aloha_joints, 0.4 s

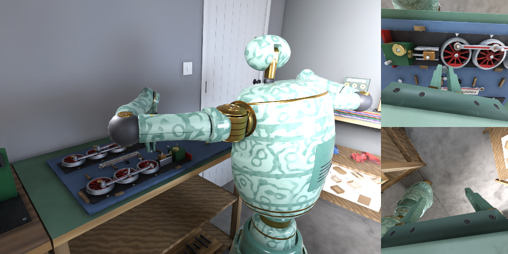R joints 106 135 -77 131 144 -130 -121, 169 -530 132, 2 -2 -100, -27 -96 1, 98. L joints 106 69 -90 122 -124 113 5, 426 312 96, 1 0 -100, 19 98 0, 14. Torso joints 257. Base. Camera -324 817 508, 67 -66 -33, -70 -72 1
[1.849, 1.210, -1.568, 2.126, -2.158, 1.976, 0.079, 0.13, 1.845, 2.355, -1.347, 2.290, 2.512, -2.261, -2.114, 0.89, 0.257, 0.000, 0.000, 0.000]

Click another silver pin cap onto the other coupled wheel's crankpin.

[1.829, 1.404, -1.568, 2.272, -2.161, 1.967, 0.055, 0.00, 1.845, 2.354, -1.347, 2.290, 2.511, -2.261, -2.113, 0.89, 0.257, 0.000, 0.000, 0.000]
